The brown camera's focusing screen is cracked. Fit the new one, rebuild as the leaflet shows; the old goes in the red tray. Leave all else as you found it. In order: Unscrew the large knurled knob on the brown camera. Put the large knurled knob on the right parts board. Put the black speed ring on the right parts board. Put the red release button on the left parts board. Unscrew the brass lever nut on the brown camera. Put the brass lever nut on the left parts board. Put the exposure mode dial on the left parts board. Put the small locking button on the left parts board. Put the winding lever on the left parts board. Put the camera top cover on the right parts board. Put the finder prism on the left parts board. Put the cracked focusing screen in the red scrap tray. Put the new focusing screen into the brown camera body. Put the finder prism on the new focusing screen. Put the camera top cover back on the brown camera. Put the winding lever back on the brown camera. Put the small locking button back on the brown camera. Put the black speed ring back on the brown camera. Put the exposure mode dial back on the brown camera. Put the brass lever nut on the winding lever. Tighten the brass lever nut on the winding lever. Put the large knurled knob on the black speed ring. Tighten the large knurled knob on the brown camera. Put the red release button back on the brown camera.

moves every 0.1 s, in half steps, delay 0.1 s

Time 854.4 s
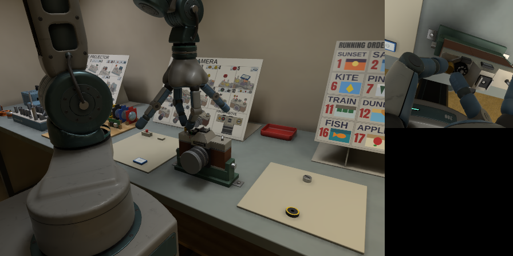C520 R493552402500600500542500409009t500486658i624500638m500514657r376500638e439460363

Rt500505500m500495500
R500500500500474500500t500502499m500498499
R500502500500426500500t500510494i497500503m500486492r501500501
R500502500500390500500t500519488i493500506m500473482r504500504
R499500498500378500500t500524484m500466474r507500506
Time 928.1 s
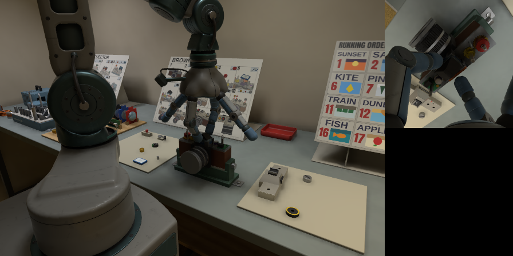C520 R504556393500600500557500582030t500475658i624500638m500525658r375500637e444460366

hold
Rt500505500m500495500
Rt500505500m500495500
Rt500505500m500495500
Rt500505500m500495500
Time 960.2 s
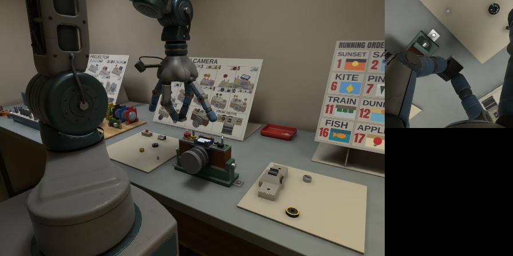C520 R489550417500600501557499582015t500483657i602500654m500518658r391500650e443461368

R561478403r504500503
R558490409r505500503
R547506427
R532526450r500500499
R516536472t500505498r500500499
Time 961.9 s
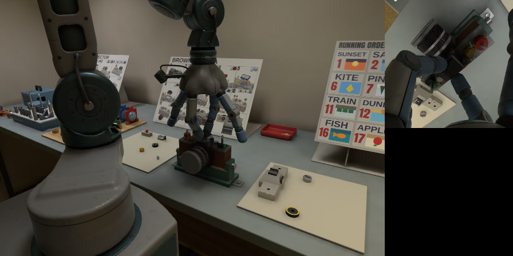C520 R504555392500600500558500582015t500483657i602500654m500518658r398500653e444461365

R500506500
R500504500
R500504500
R500504500
R499504498
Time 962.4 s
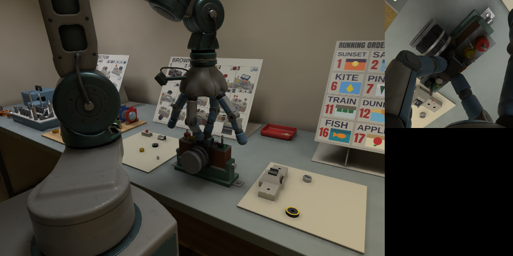C520 R504556393500600500558500582015t500483657i602500654m500518658r398500653e444461366

R500504500
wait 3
Rt500503499m500495498
Rt500501500m500501500
Rt500498500m500502500
Rt500496500m500504500
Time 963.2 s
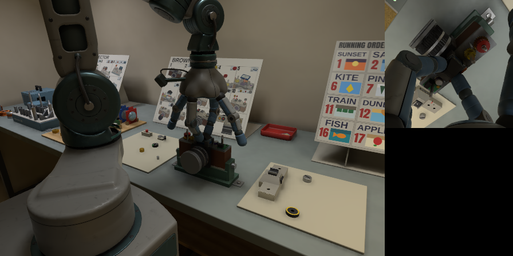C520 R504557393500600500558500582016t500483658i602500654m500518658r398500653e444461366

R500502500t500493500i506500496m500506500r494500497
Rt500493500i514500491m500506500r486500491
Rt500496500i516500489m500503500r483500489
Rt500499500i515500489r485500489
R500492500500502500500
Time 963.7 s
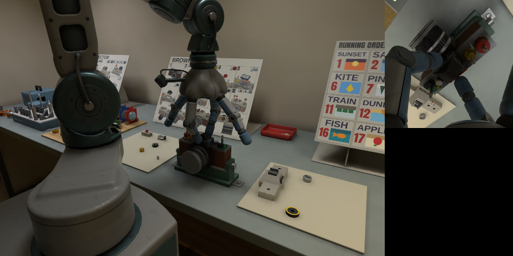C520 R504557393500600500558500582031t500475658i613500647m500525658r387500647e445461366

R500478500500504500500i506500495r494500495
R508464497500514500500i504500497
R518454494500528500500r497500498
R539454487500548500500t500489500m500511500
R564464480500568500500t500486500m500514500
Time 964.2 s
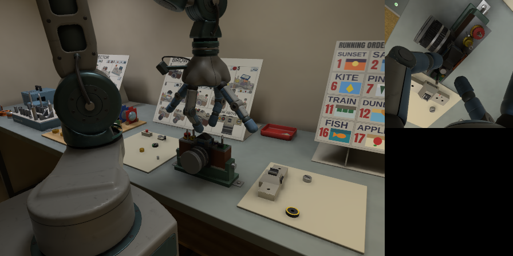C520 R505550392500600500566500575030t500475658i624500638m500525658r377500639e443461365

R586478473500582500500
R598490469500588500500
R595500469500588500500
R585510472500580500500
R573522476500572500500
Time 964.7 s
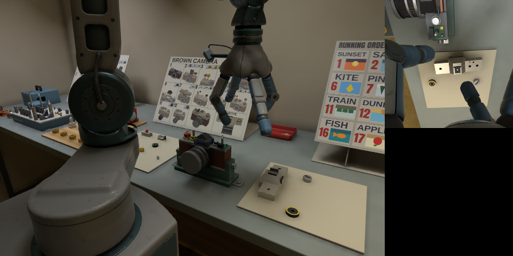C520 R529545384499600500600501505058t500461658i624500638m500538658r376500638e459461369

R562536479500566497500
R550548483500560497500
R539560487500554497500
R528568491502540499500
R518570494502520499500e539516505
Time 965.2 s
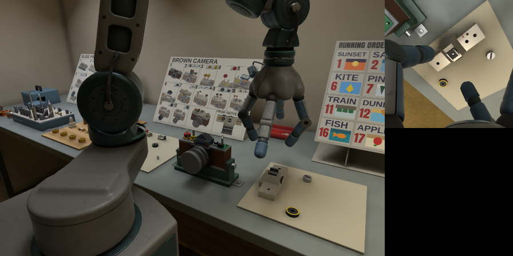C520 R543557380500600500587500451058t500461658i624500638m500539658r376500638e476463370

R510560497e528520506
R503542500e518510504
R500522500499498498500e507504502
R500508500
hold
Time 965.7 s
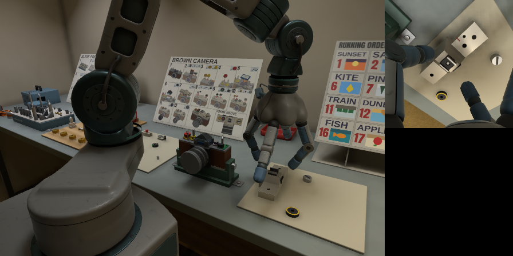C520 R545568379500600500585500447058t500461658i624500638m500539658r376500638e483466371

hold
hold
R500512500
R500526500
R500542500
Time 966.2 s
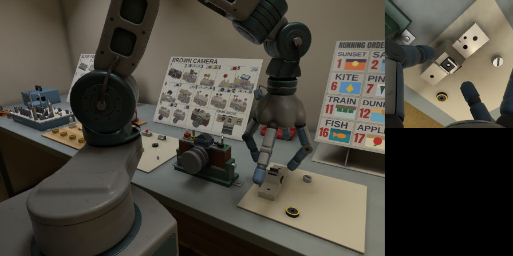C520 R544570379500600500585500447058t500461658i624500638m500539658r376500638e483466371

R500550500
R500542500
R500528500
R500514500
R500506500
